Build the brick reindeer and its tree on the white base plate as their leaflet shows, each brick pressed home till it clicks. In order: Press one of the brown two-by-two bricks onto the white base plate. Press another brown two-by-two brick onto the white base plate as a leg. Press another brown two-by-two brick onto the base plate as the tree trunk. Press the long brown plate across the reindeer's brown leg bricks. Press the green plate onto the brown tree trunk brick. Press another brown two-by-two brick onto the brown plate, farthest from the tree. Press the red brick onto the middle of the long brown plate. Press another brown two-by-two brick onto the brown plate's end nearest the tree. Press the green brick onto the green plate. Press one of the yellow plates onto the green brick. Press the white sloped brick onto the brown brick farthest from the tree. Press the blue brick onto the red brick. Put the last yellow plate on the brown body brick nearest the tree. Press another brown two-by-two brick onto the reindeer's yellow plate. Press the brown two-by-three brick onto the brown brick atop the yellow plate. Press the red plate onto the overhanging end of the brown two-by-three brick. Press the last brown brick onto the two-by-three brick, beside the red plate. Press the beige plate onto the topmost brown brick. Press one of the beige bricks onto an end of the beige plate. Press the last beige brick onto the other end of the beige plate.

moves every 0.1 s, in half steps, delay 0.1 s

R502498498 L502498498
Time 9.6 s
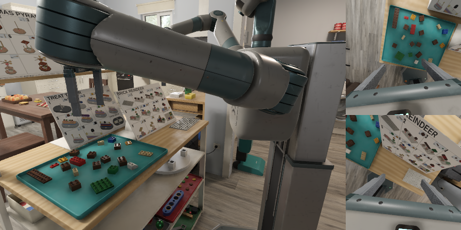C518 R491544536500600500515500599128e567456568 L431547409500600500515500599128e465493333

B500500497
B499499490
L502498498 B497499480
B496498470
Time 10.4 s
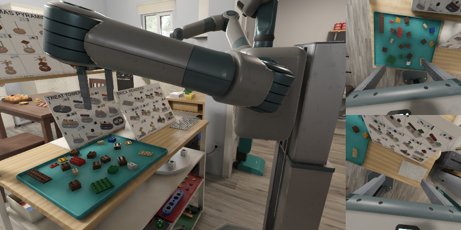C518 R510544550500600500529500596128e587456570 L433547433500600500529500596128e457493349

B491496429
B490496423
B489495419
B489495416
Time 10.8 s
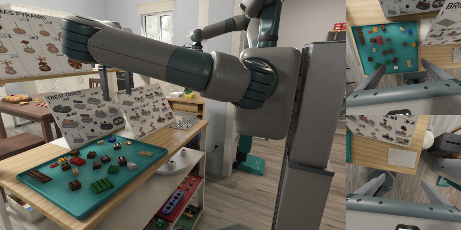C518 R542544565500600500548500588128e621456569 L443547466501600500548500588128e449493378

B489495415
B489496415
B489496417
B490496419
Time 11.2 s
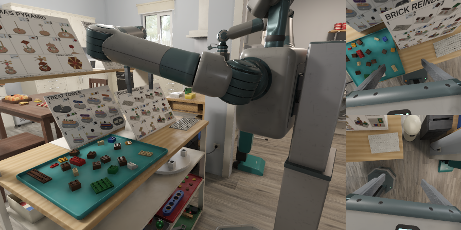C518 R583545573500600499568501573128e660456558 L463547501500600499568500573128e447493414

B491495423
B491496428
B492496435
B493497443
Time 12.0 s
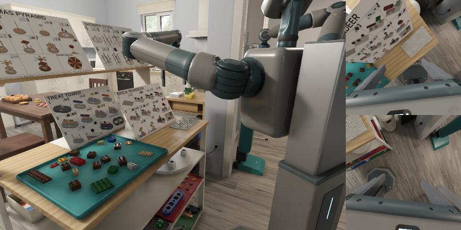C518 R644544566500600500590500544128e713456522 L505547542500600499590500545128e462493470

B499499490
hold
hold
hold
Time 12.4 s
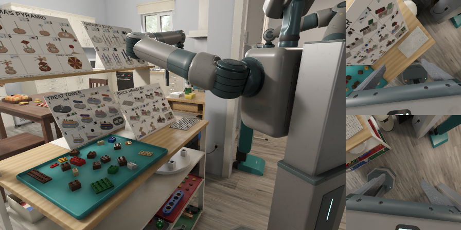C518 R647545566500600500590500543128e716456520 L508547544500600499590500543128e464493472

hold
hold
hold
hold
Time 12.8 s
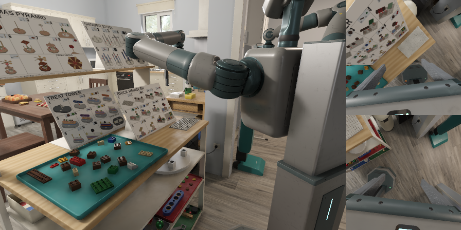C518 R646544566500600500590500543128e716456520 L508547544500600500590500543128e463493472

hold
L488500481500498500460
L476504460500498500460
L456516431500496500460
L439526407500494500460
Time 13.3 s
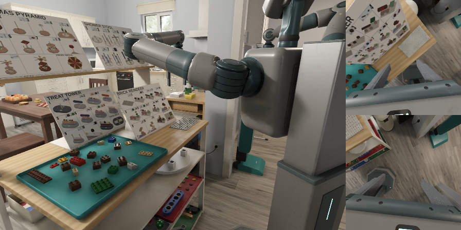C518 R646545566500600499590500543128e716456520 L505548539500600500590500544084e460494468

L426538390500492500460
L422542380500492500500
L421544376500492500500e436534373
L421544376498492500500e443534369
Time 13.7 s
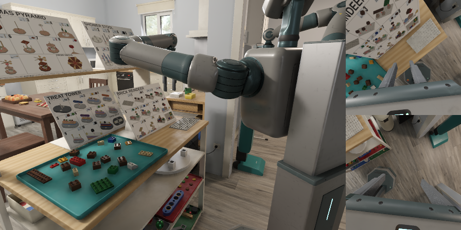C518 R646544565500600500590500543128e716456520 L493555521500600500588500548044e449500450

L421542376498492500500
L421542376498492500500
L421544376498492500500
L421544376498490500500
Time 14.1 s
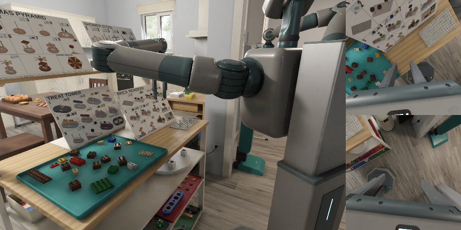C518 R646544565500600500590500543128e716456520 L482561504500600500586500551044e443504433

L421544376500490500500
L421542376500492500500
L423544377500492500500
L423542377498492500500
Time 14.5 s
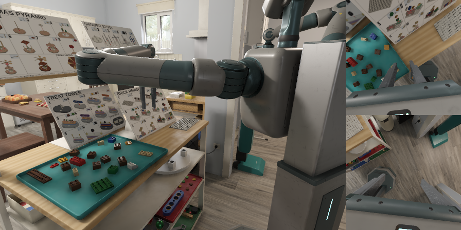C518 R646544565500600500590500543128e715456520 L469568485500600500583499555044e439512409

L423544377498490500500
L421544376
L420542378500492502500
L421542376500492502500
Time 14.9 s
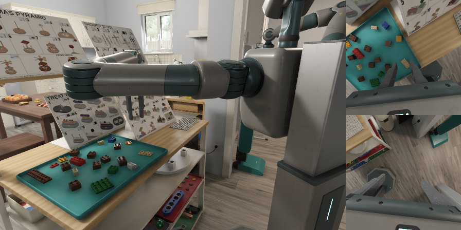C518 R646544565500600500590500543128e715456520 L456576465501600500581499559044e442519385

L421542376500490502500
Re499500504 L423544377500490502500e552528384
L423544377500490502500
L422542378500492502500
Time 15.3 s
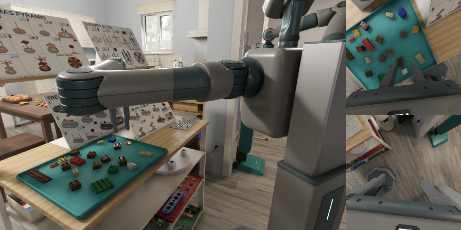C518 R646544565500600500590500543128e715456520 L443583446501600500578499563044e449523363

L422544378498492500500
L421544376498492500500
L423542377500492502500e552520432
L423542377500492502500
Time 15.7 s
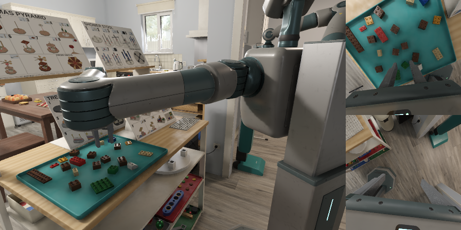C518 R646544565500600500590500543128e715456520 L430590426501600500575499566044e458527348

L424540381500492502500
L429540386500492502500
L436536400500492502500
L447532415e524508475
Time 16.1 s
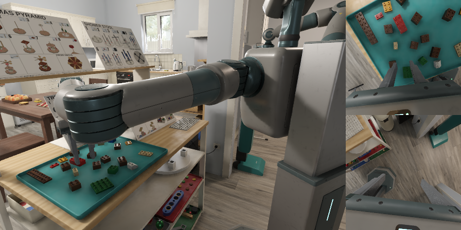C518 R646544565500600500590500543128e715456520 L418597408501600501572499570044e466529339

L464530441500496502500
L479530465
L491522484
hold
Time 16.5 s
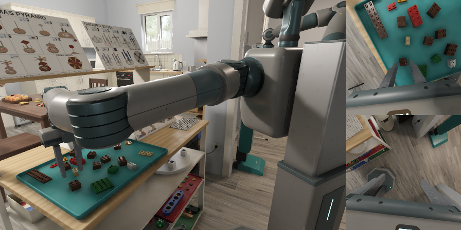C518 R646544565500600500590500543128e715457520 L412602398501600501570499571044e469530336

hold
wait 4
L504496499
hold
hold
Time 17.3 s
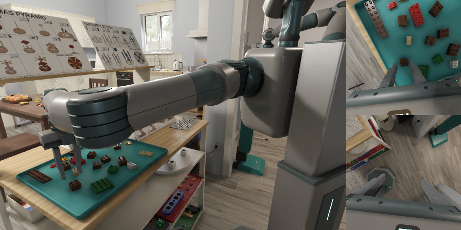C518 R646544565500600500590500543128e715456520 L412603398500600500570499571044e469530335

hold
hold
L507514497
L510530494500502500500
L510540494
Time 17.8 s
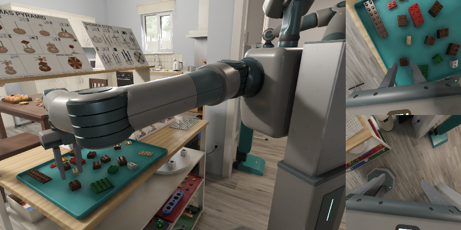C518 R646544565500600500590500543128e715456520 L412604398500600500570499571044e470530335

L507538495
L503534497
L502530498e497506503
L502526498e497506503
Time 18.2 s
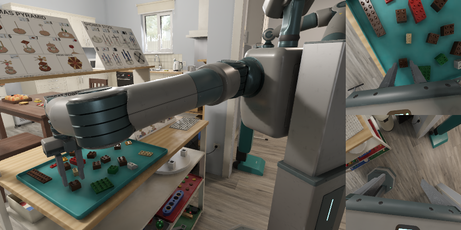C518 R646544565500600500590500543128e715456520 L413610397501600500571499571044e470530335

L502520500e497506503
Le497504503
L502504498
hold
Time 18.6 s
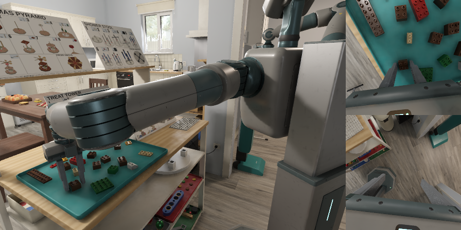C518 R646544565500600500590500543128e715457520 L413614397501600500571499571044e469531336

hold
hold
L502498498500500502460
L502498500500500502460
L502498498500500500460
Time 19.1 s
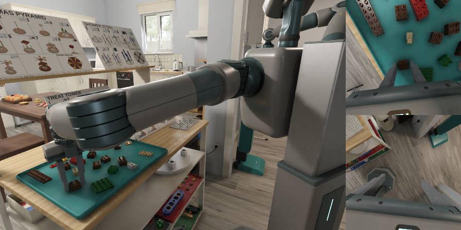C518 R646544565500600500590500543128e715456520 L413614397500600500571500571044e470531335

hold
hold
L502498500500500500467
L502494500
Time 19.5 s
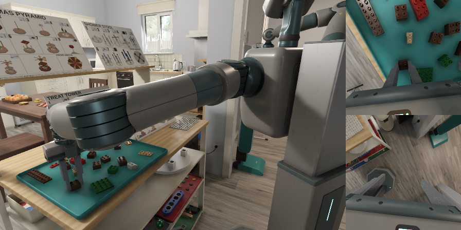C518 R646544565500600500590500543128e715456520 L413614397500600500571500571031e469531335

L502474500
L505452503
L520438523500498500500
L540440552e492500508
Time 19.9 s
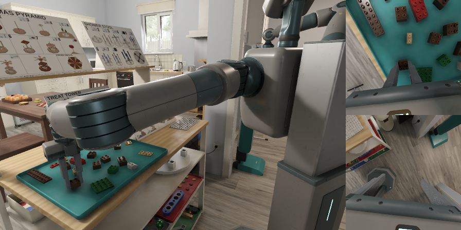C518 R646544565500600500590500543128e715456520 L413612397500600500571500571031e470530335

L562458583500496500500
L575478605500494500500
L585492615500492500500
L589498618500492498500e453494555
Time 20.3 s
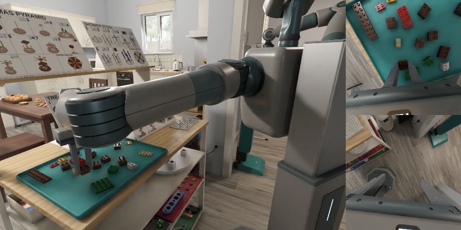C518 R646544565500600500590500543128e715456520 L421604408500600500569500572031e467530337

L591500618500494498500
L590500620502494498500
L590500620502494498500
L590500620502492498500
